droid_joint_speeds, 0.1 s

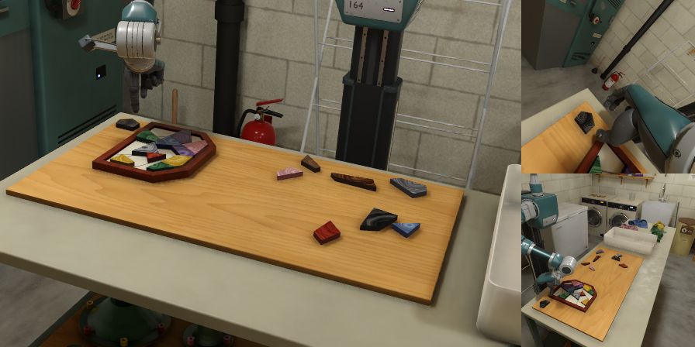R joints 96 55 -122 82 -82 111 2, 422 -409 82, -16 -9 -98, -91 -37 18, 47, tips 15 16 125, 23 78 126, 6 78 125, -10 40 66, -21 39 59. Torso joints 745. Base. Camera 1770 383 656, -85 -31 -43, -37 93 7

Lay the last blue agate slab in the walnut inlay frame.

[0.00, -0.02, 0.00, 0.03, 0.00, 0.00, 0.00, 0.55, 0.007, 0.049, -0.005, 0.000, -0.029, -0.005, 0.000, -0.026, -0.004, 0.000, 0.000, 0.000, 0.000, 0.000, 0.000, 0.000, 0.000, 0.000, 0.00]
